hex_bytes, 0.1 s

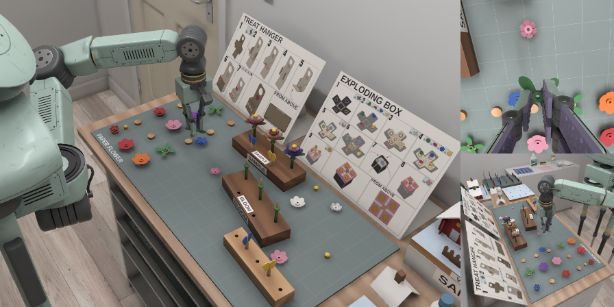R -86 831 1096, 0 100 0, -88 0 -48, 12. Base. Camera 955, 1 65 76, 100 -1 0

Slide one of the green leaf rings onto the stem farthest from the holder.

9247987BB7FA7F2845EA8800800800
